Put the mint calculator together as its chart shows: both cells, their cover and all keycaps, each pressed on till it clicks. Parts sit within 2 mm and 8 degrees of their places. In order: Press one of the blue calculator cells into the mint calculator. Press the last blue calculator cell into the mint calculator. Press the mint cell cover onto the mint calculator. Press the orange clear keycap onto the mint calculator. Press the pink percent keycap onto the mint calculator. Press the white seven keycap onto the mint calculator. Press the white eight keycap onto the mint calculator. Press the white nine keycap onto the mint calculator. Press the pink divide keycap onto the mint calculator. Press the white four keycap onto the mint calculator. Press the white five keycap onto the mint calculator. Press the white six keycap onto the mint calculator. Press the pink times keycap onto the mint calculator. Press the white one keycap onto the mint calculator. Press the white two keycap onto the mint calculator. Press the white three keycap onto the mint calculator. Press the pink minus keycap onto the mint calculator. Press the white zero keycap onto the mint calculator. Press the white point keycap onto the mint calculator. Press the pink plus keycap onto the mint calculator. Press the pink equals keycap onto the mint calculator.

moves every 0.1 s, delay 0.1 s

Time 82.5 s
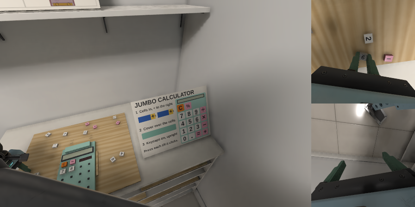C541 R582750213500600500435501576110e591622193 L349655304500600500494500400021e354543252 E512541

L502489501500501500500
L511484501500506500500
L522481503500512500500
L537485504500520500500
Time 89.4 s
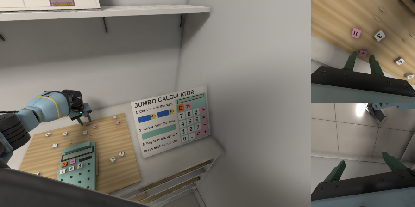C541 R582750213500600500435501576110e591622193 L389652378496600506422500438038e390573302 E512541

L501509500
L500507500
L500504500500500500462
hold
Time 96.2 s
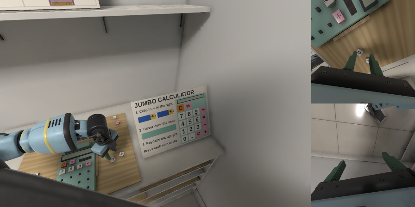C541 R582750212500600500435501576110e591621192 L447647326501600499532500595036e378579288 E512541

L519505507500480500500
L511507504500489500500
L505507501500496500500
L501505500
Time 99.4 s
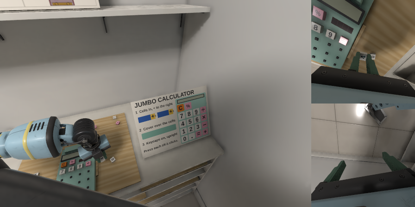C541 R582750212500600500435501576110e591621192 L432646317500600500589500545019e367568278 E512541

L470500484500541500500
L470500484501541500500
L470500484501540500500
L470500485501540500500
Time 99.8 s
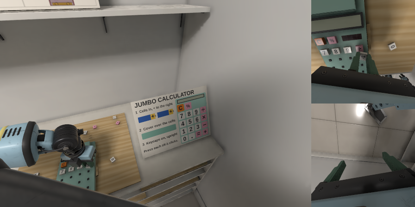C541 R582750212500600500435501576110e591621192 L419646310500600500599500486019e360559268 E512541

L470500484500541501500
L470500484500541501500
L470500485500540500500
L472500485500538500500
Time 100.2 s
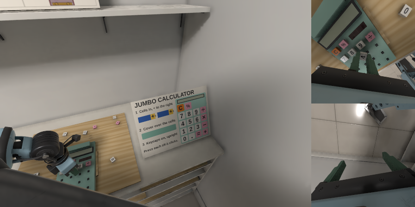C541 R582750212500600500435501576110e591621192 L406646303500600500574500433019e356549260 E512541

L476501487500532500500
L482502491501525500500
L489503495500516500500
L494504498500508500500
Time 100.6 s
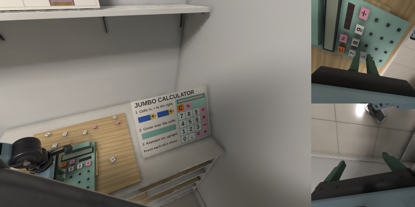C541 R582750213500600500435501576110e591621192 L397647298500600500541500409019e355544255 E512541

L498504499
hold
hold
hold
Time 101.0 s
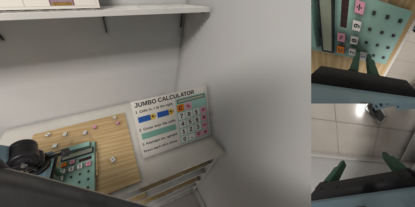C541 R582750212500600500435501576110e591621192 L396648297500600500535500406019e355543255 E512541

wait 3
L501502500
L501503500
L501505500
L500506500
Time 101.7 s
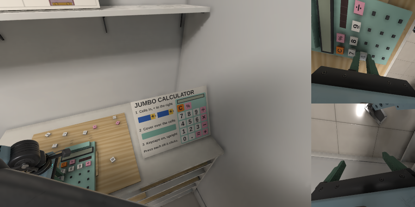C541 R582750212500600500435501576110e591621192 L396649297500600500535500406019e355544256 E512541

L500507500
L500508500
L500508500
L500510500
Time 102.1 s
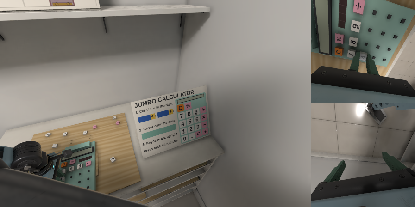C541 R582750213500600500435500576110e591622193 L396651298500600500535500406019e355546257 E512541

L500506500
L500502500
L500501500
hold
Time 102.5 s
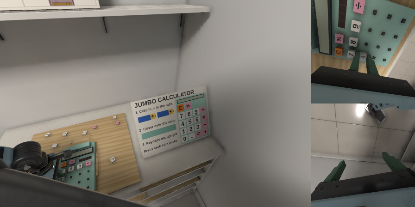C541 R582750212500600500435501576110e591621192 L396651297500600500535500406019e355545256 E512541

hold
hold
L500501500500501500510
L500501500500501500505
hold
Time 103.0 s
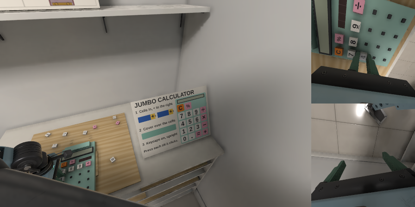C541 R582750212500600500435501576110e591621192 L396651297499600500534500406027e355546257 E512541

hold
L500499500
L500494500
L499489502500499500500
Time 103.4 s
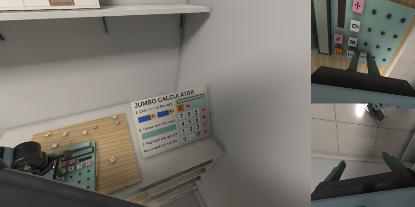C541 R582750212500600500435501576110e591621192 L396651297500600500534500406024e355545256 E512541

L495487509500500500500e499497494
Re500500500 L490487519500501500514
L484492532500502500500
L479500539499503500500
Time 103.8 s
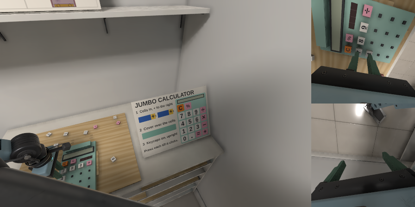C541 R582750211500600499435501576110e591622192 L392646305500600499533499406038e355545256 E512541

L476497548501503500500
L475500548500503500500
L475500548501504500500
L475500548501504501500
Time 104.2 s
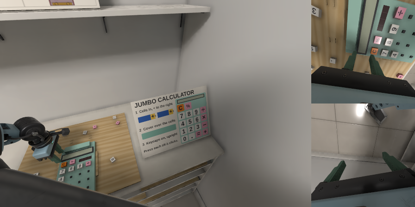C541 R582750212500600500435501576110e591621192 L382645325501600500528499404038e357552263 E512541

L475500548501503501500
L475501547500503501500
L475501547500504501500
L477502544
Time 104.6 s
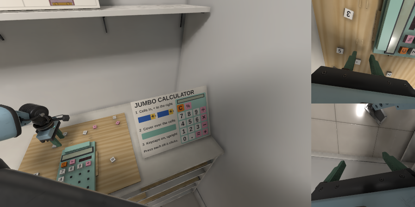C541 R582750212500600500435501576110e591621192 L372645343500600499524499403038e361559272 E512541

L480505537501502501500
L484509529501502501500
L490510518
L495510509500501501500
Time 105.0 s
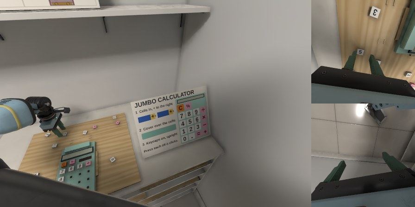C541 R582750212500600500435501576110e591621192 L365648358501600500521499402038e372568286 E512541

L497507503
L499505501
hold
hold
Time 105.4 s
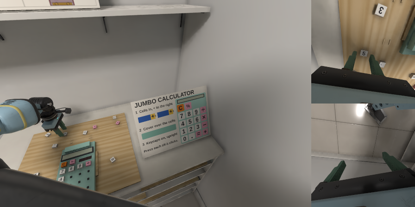C541 R582750213500600500435501576110e591621192 L364651359500600499520500402038e373570287 E512541

hold
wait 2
L501503499e500497500
L502506499
L502508499
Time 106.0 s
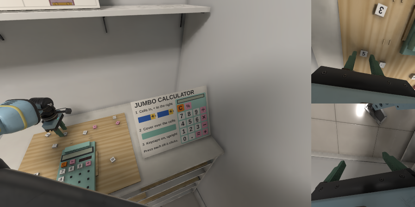C541 R582750213500600500435501576110e591621192 L364651359500600499520500402038e373569288 E512541

L501510499
L500507500
L500504501501500500462
L500502500
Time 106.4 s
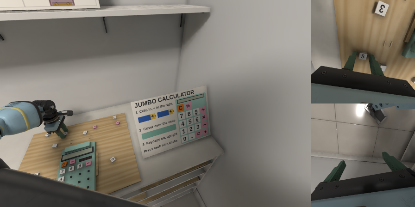C541 R582750213500600500435501576110e591621192 L365655359500600499520499402038e374571288 E512541

hold
hold
L500499500
L500495500
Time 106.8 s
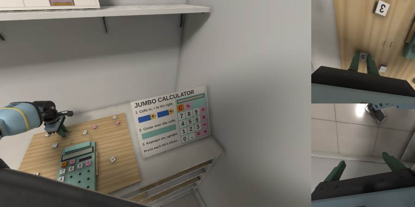C541 R582750213500600500435501576110e591621192 L365655359500600500520500402021e374571288 E512541

L501489498500498500500
L505482491500492500500
L512479483500486499500
L520481471500476499500
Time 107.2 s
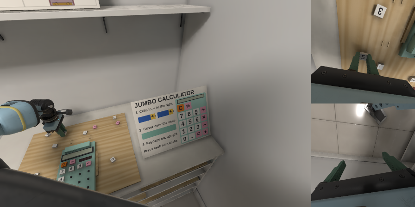C541 R582750212500600500435501576110e591621192 L366651357499600500525501403021e371568285 E512541

L527487461499468499500
L530493456499463499500
L531498455499462499500
L531500454499461499500
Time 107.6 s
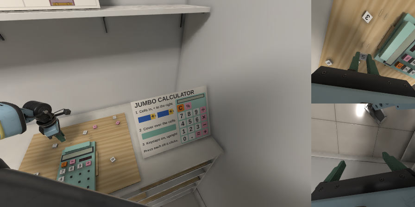C541 R582750213500600500435501576110e591621192 L376645343499600501563501423021e362559273 E512541

L531500454499461498500
L531500454500461499500
L531501454499462499500
L531501455499462499500
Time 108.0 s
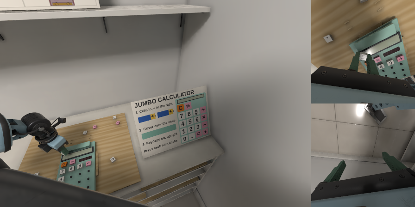C541 R582750213500600500435501576110e591621192 L391644320499600501597501476021e357551262 E512541

L529500458499464499500
L524502465499469500500
L519505473499476500500
L512507483500485499500
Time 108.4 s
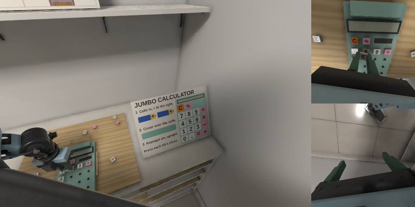C541 R582750213500600500435501576110e591621193 L402645304499600500597501524021e356548259 E512541

L506507492500493499500
L502506497499497500500
L500504500
hold
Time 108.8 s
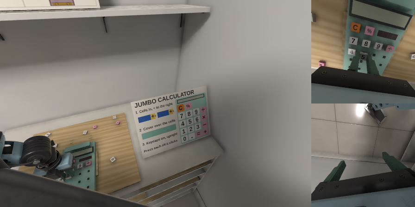C541 R582750213500600500435501576110e591622192 L404648301500600500594500534021e356549260 E512541

hold
L500500500
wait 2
L500502501
L500504501
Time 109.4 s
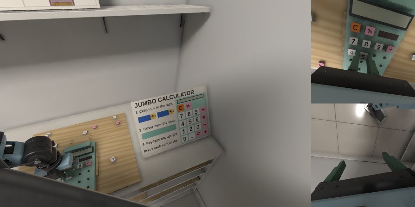C541 R582750213500600500435501576110e591621192 L404648301500600500594500534021e356549260 E512541

L500506501
L500506500
L500507500
L500508500
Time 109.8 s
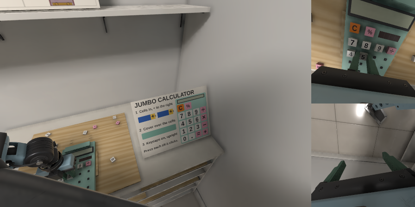C541 R582750213500600500435501576110e591621192 L404651301500600500594500534021e356551261 E512541

L500509500
L500510500
L500506500
L500502500
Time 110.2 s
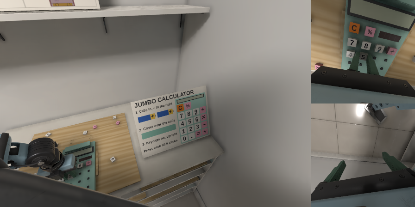C541 R582751213500600500435500576110e591622193 L404651302499600500594501534021e356552262 E512541

L500501500
hold
hold
hold
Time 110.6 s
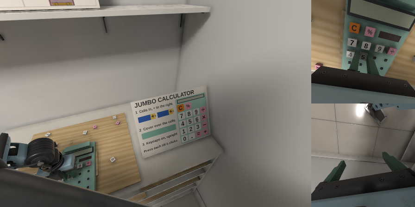C541 R582750213500600500435501576110e591621192 L404651301500600500594501534021e356551261 E512541

L500501500500500500510
L500501500500500500505
hold
hold
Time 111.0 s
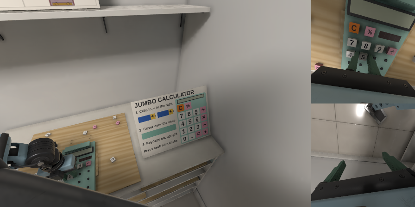C541 R582750213500600500435501576110e591621192 L404651301499600500594501534026e356552261 E512541

L500499500
L500495500
L498489502
L492486507501497500500
L483486514502493501512
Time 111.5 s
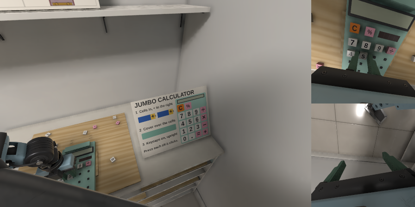C541 R582750213500600500435501576110e591621192 L404648302500600500594500535026e356549259 E512541

L472492525503488502500
L463497534504485502500
L459500537504483502500
L457500538504483502500
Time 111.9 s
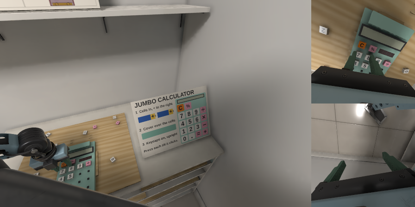C541 R582750213500600500435501576110e591621192 L393645311497600504587501549038e356547259 E512541

L457500539504483503500
L456500539504482504500
L457500539504482504500
L457500538504483504500
